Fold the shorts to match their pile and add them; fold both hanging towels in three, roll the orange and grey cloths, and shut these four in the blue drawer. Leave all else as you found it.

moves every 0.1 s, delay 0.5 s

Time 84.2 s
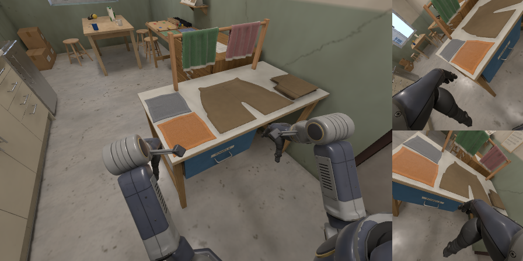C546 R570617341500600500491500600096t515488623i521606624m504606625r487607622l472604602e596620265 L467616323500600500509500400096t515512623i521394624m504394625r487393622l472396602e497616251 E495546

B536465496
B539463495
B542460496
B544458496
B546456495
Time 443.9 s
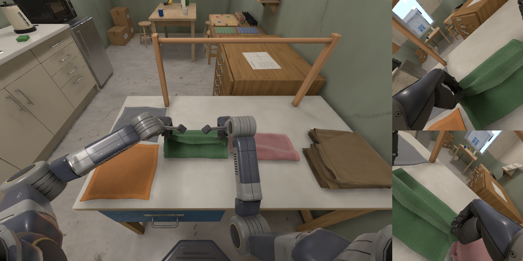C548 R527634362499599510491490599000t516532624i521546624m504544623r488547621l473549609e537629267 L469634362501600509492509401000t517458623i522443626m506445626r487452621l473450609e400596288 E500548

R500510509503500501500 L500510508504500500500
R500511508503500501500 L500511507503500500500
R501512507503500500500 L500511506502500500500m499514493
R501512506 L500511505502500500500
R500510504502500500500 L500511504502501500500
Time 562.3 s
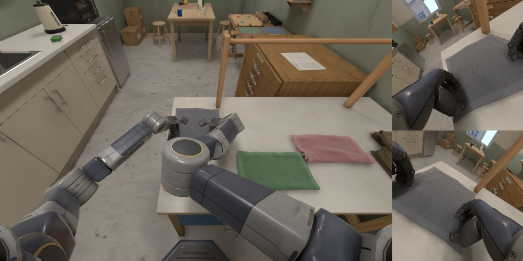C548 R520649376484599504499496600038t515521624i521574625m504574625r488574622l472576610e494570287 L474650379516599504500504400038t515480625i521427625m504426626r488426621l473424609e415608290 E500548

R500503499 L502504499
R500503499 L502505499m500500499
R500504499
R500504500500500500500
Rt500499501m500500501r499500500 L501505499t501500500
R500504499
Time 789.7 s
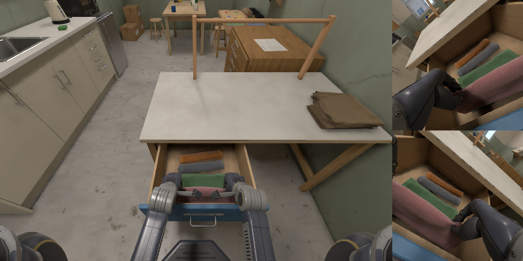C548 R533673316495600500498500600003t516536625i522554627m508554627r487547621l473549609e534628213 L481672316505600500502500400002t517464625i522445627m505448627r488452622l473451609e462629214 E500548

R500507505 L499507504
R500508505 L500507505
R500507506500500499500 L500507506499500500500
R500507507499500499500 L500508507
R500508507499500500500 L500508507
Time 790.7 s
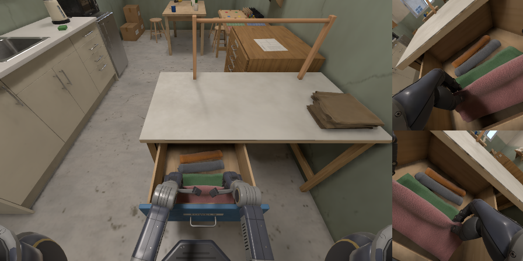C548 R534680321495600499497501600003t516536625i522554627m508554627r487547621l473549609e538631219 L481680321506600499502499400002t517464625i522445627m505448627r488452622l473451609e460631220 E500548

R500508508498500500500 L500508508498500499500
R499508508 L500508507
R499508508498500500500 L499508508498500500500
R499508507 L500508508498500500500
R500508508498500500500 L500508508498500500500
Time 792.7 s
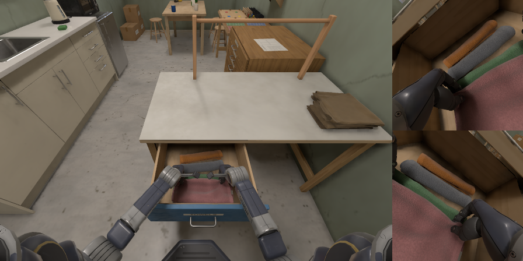C548 R533698338496599485497515599003t516535625i522554627m508554627r487547621l473549609e559635245 L481698337506599485503485401002t517465625i522446626m505449626r488453622l473451609e434634254 E500548

hold
Rt504541478i497475488m497486492r500502501l499502500 L499500500t503459478i497523489m500512493r499498500l499498501
R501499499t501520491i499493496m497500496r499513502l497512502 L499500500500501501500t500480491i499505496m499497497r499492500l497490501
Rt499493499i499514499m498520500r499523501l498524501 L499499500t498507499i499484500m499482499r499475500l498479501
R500498499t499481500i499521499m502523499r500522500l500525500 L499498500t498518500i499480500m500478500r499473500l499474500
R500497500t499477500i499522498m502520499r501514499 L500497500t497522500i499479499m500480500r501480500l502481499
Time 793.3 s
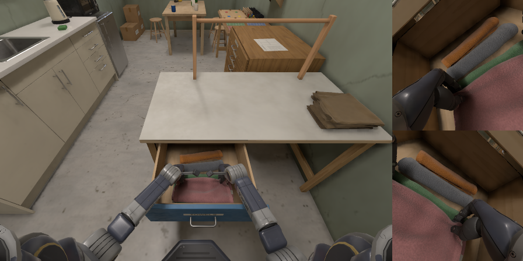C548 R533699339495598482497517598003t516535625i522554627m508553627r487547621l473549609e560635248 L481699338506598483503483402002t517465625i522446626m505449626r488453622l473451609e434633257 E500548

R500497500t500482500m501509499r501510499l502509498 L500497500t498520500r501491499l502490499
R500497500t500494500i500504500m500502500l501504499 L500497499t499507499i500496499m500496499l502496499
R500497499t500501500 L500497499t500499500
R500497499 L500498499
R500498500 L500498500
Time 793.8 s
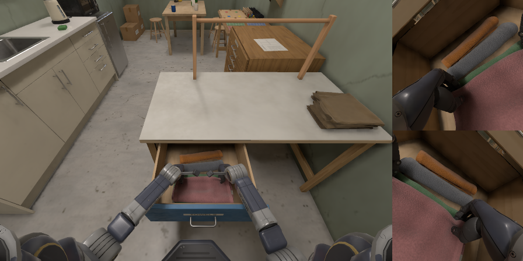C548 R533699339496598482497517598037t515522624i521573626m504574626r487571622l471575610e560635247 L480699339505598483502483402035t515478625i521427626m504428626r487426622l471425610e433633257 E500548

R500498500 L500498500
R500498500 L500498500
R500498500 L500498500
R500498500 L500498500
R500498500 L500498500
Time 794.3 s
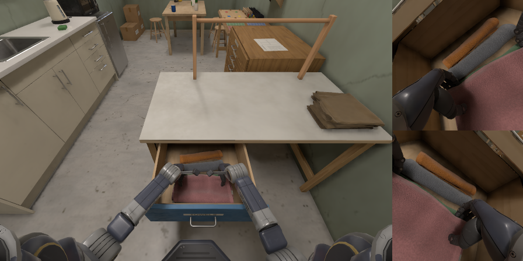C548 R533698339496598482497517598045t515517624i521577626m504576625r487577622l472579609e560635247 L480698339505598483502483402045t515483624i521423625m504424625r487424621l473422609e433633257 E500548

R500498500 L500498500
R500497501 L500497500
R499496501 L500496501
R500495501501500500500 L500495502501500500500
R500495501502500500500 L500494502502500500500
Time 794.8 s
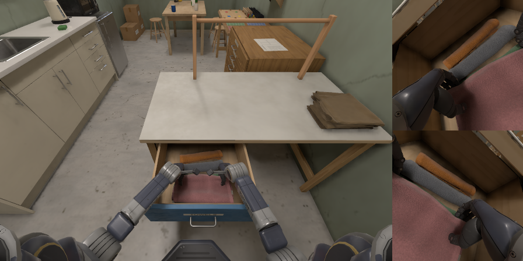C548 R533697339496598482497517598044t515517624i521577626m504576625r487577622l472579609e560635248 L480697339505598483502483402044t515483624i521423625m504424625r487424621l473422609e433633257 E500548

R500493502503500500500 L500493501502500500500
R500492502 L500492501502500500500
R500491502502500500500 L499491502503500500500
R500490501503500500500 L499491502
R500490500 L500490501502500500500
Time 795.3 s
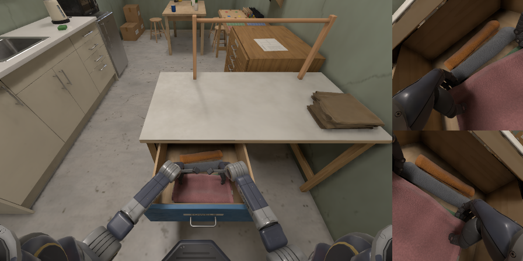C548 R533695340496599484497516599044t515517624i521577626m504576625r487577622l472579609e560635248 L480695340505599484502484401044t515483624i521423625m504424625r487424621l473422609e433633257 E500548

R500490500502500501500 L500490500503500500500
L500494499
R500498499
hold
hold
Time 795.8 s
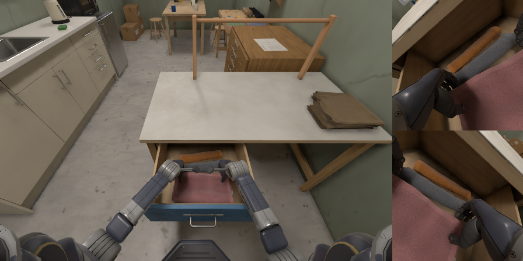C548 R533691341496599488497512599044t515517624i521577626m504576625r487577622l472579609e560635246 L480691341505599488502487401044t515483624i521423625m504424625r487424621l473422609e433633256 E500548

hold
L500499499
hold
hold
hold
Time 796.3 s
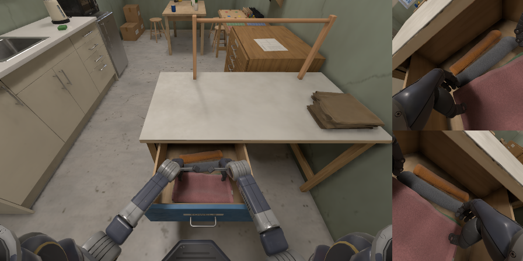C548 R533689342495599489497511599044t515517624i521577626m504576625r487577622l472579609e559635246 L480689342505599490502490401044t515483624i521423625m504424625r487424621l473422609e434633255 E500548

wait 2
R500492499501500499500t500505500i500494500m500495500r500495500l500495500e495501498 L499492498
R501484498502500499500 L499485496501500500500
R501479497503500499500i500494500m500495500r500495500l500495500 L498481495502500500500
R502477496503500500500t500504500i500494500m500494500r500495500l500495500 L497479494502500500500
R502476496503500500500i500494500m500495500r500495500l500495500 L497477494502499500500
R503476495504500499500t500503500i500494500m500494500r500495500l500495500 L497476494502499500500
R503476494504500499500t500504500i500494500m500494500r500495500l500495500 L497475493502500500500
R502476493504500499500t500504500i500494500m500494500r500495500l501495500 L496474492503500500500e503501491
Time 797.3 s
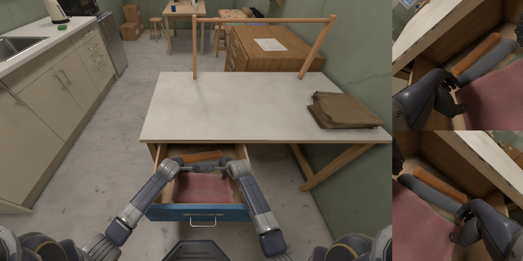C548 R534683341496600492497508600035t515522624i521571626m504572625r487572622l472574609e557636244 L480684341505599491502491400044t515483624i521423625m504424625r487424621l473422609e435634252 E500548

R502476491505500499500t500504500i500494500m500494500r500495500l501495500 L494473492503500500500
R503475489506500499500t500504500i500493499m500494499r500495500l500495500 L492473492503500500500
R504475486506500499500t500504500i500493499m500494499r500495500l500495500 L490472493504500500500
R504475484506501499500t500504500i500494500m500495500r500495500l500495500 L487471494505500500500
R503476481507500499500t500505500i500496500m500496500r500495500l500495500 L483471494505500501500
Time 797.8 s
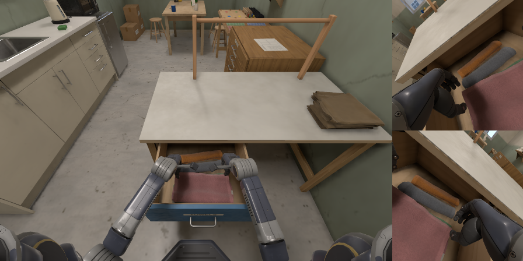C548 R535670339497600499497501600021t515526624i521562626m504563626r487564622l472566609e554636239 L478670338506600496503496400044t515483624i521423625m504424625r487424621l473422609e437635247 E500548

R503478480507500499500t500505500i500496500m500496500r500495500l500495500 L480473495504500501500
R503483478507500499500t500505500m500496500r500495500l500495500 L479476494504500500500
R502487478507500499500t500505500r500496500l500496500 L479479494505500500500
R502492478507500500500t500505500m500498500r500497500e477483464 L479482494505500500500
R502496478507500500500t500505500 L479485493505500500500
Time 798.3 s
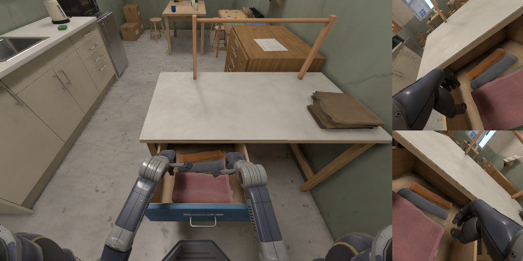C548 R537656331499599513498487599005t515533624i521553626m504554625r487556622l472558609e547634227 L471654335505600505503505400044t515483624i521423625m504424625r487424621l473422609e443636239 E500548

R502499478507500500500t500505500 L478488492505500500500
R501499477507500500500t500506498i500496499m500498499e496476463 L477489491505500501500
R501499477507500500500t502519492i499489496m500495498e505475463 L476490491505500501500
R500500477507500500500t503523489i499486494m501494497e508474466 L477492491505500500500
R500500478506500500500t502514494i499491496m500497498 L478494492504500500500
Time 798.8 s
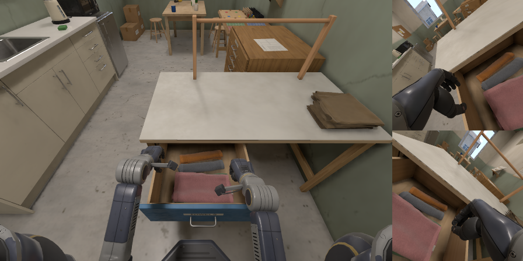C548 R538651320500597526498474597000t515539625i521551626m504550625r487551622l472553609e536626208 L459644332506599514503513401044t515483624i521423625m504424625r487424621l473422609e452635233 E500548

R500500480506500500500t501504499i500496498m501500500 L479495492504500500500
R500500482505500500500t501500500i499498499m500501500 L480496493504500500500
R500500484504500500500t500500499i500497499 L483498494503500501500
R500500490t500501499i500497499 L490499496
hold
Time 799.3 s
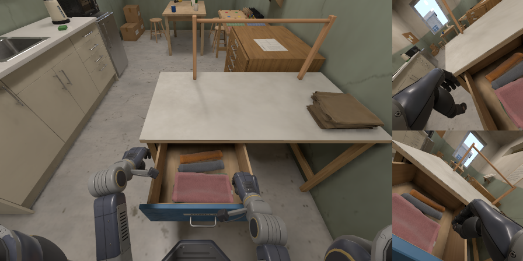C548 R538650310499593537498463593000t515544623i522551626m504549624r487551622l472553609e537612189 L447640329505598522503521402044t515483624i521423625m504424625r487424621l473422609e463633228 E500548

hold
L500500500
hold
hold
R500500492502500500500
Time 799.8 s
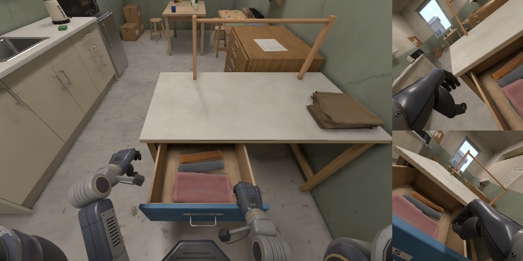C548 R539650303500591542498458591000t515541623i522551626m504550624r487551622l472553609e540604182 L440638326504597526502526403044t515483624i521423625m504424625r487424621l473422609e466632227 E500548

R500501485503500500500
R500502481504500501500
R500502480505500501500
R499504480505500500500
R498505480505500500500
R497506480505500500500
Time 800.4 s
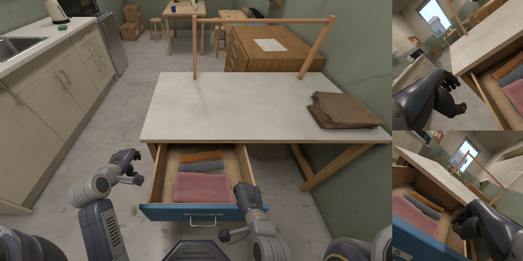C548 R539650300500590544498456590000t515541623i522551626m504550624r487551622l472553609e541600179 L440639326504597525502525403044t515483624i521423625m504424625r487424621l473422609e466632227 E500548

R497507481506500500500
R497508483506500501500
R496509486506499501500e514497498
R495512488506500500500e512503501
R494516490506500500500
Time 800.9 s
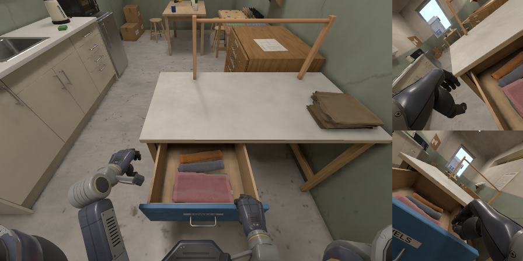C548 R538652291499586552498448586000t515541623i522551626m504550624r487551622l472553609e546589172 L440639326504597525502525403044t515483624i521423625m504424625r487424621l473422609e466632227 E500548

R492520492506500500500t501503500i499497499
R491522494506500500500
R490523496505500500500
R490522498505500500500
R490520501505500500500
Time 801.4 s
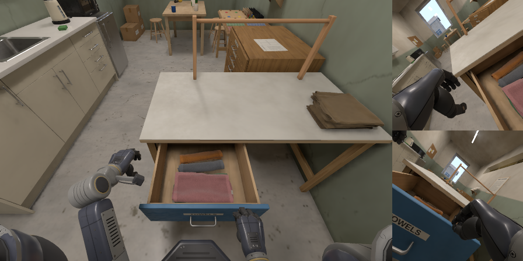C548 R536657283498579561498439579000t515541623i522551626m504550624r487551622l472553609e550588172 L440638326504597526502525403044t515483624i521423625m504424625r487424621l473422609e466632227 E500548

R489519503504500500500t500502499
R488517505503500501500
R488514506502500501500i500497499
R489511506502499500500
R491507507
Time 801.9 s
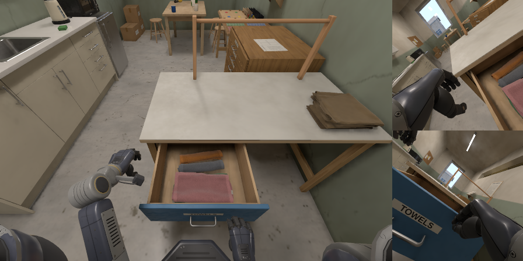C548 R531669281498572569498431572000t515542624i521552626m504550624r487551622l472553609e549597176 L440639326504597526502525403044t515483624i521423625m504424625r487424621l473422609e466632227 E500548

R494504510501500500500
R496502510
R498501507
hold
hold
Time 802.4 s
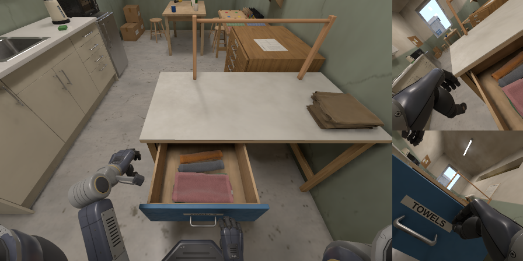C548 R525677285498568573498427568000t515542624i522551626m504550624r487551622l472553609e546605182 L440639326504597526502525403044t515483624i521423625m504424625r487424621l473422609e466632227 E500548

Rt501503499i499497499
hold
R500499501
R500499502499500500500
R500499504t500502499
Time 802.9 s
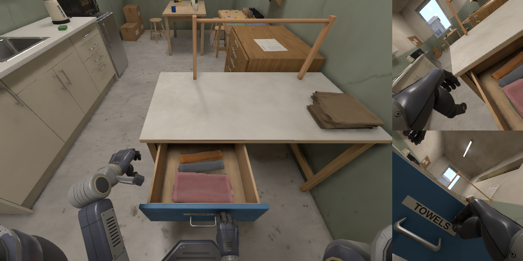C548 R523677288498568574498426568000t515542624i521552626m504550624r487551622l472553609e545608184 L440639326504597526502525403044t515483624i521423625m504424625r487424621l473422609e466632227 E500548

R500500505i500497499
R500500507m500501501
R500501509
R501501512
R501501516
R501502520
R501502523
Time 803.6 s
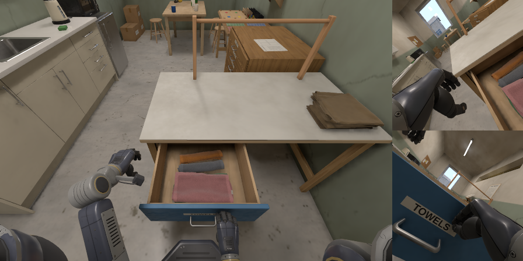C548 R523677290498568573498427568000t515541624i521551626m504547623r487551622l472553609e544608184 L440638326504597526502526403044t515483624i521423625m504424625r487424621l473422609e466632228 E500548

R501502524
R501502526
R501502527i500501500m499506503
R501502528
R501502528t500504499
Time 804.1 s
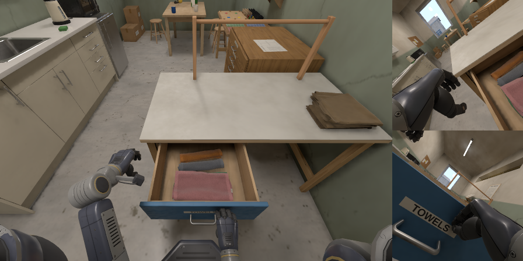C548 R523677294498568573499427568000t515539624i521548625m505544622r488549621l472553609e544610187 L440638327504597526502526403044t515483624i521423625m504424625r487424621l473422609e466632228 E500548

R501502529
R501502529
R502502528
R502502528
R502502528
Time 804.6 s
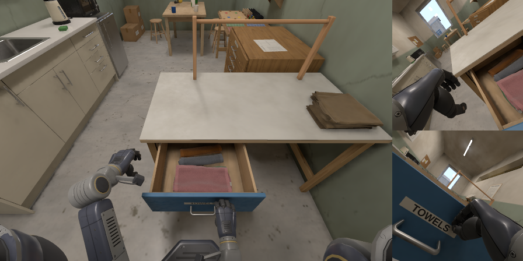C548 R523677305498568573499427568000t515539624i521549625m504544622r488549621l472553609e542615192 L440638327504597526502526403044t515483624i521423625m504424625r487424621l473422609e466632228 E500548

R502502528
R502502528
R502502528
R502502528
R502502528
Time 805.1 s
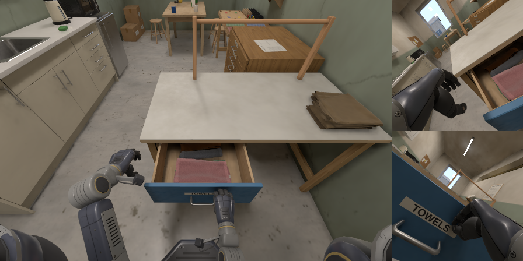C548 R523677315498568573499427568000t515539624i521549624m504544622r488549621l472553609e542620198 L440638327504597526502526403044t515483624i521423625m504424625r487424621l473422609e466632228 E500548

R502502528m499507503
R502502527t500504498
R502502527
R502502528
R502502528i501502501
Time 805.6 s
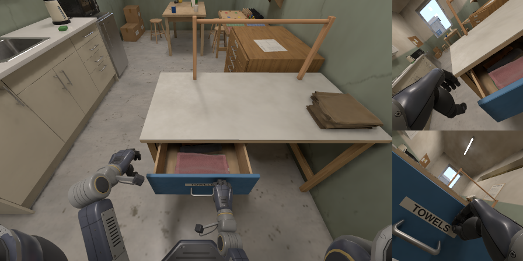C548 R523677325498568573499427568000t515539624i521549624m504544622r488549621l472553609e541625206 L440638327504597526502526403044t515483624i521423625m504424625r487424621l473422609e466632228 E500548

R502502527
R502502527
R502502527
R502502527
R502502527
